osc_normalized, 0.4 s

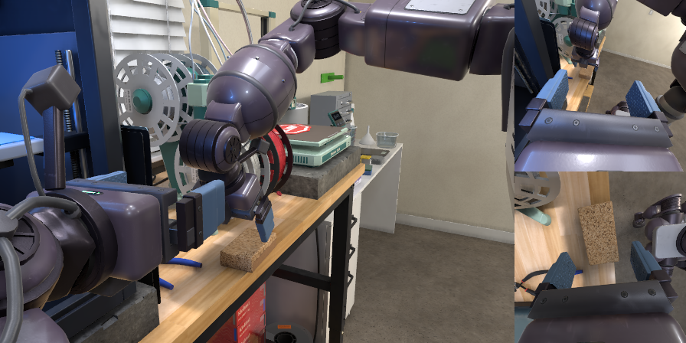R 514 -40 997, 3 -47 -88, -100 -6 0, 90. L 428 230 1147, 15 -99 -7, -99 -15 1, 94. Camera 187 483 1270, 47 -84 -28, -88 -48 -1

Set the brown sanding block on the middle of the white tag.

[0.011, -0.104, -0.210, 0.000, 0.000, 0.014, -0.91, 0.000, 0.000, 0.000, 0.000, 0.000, 0.000, -1.00]
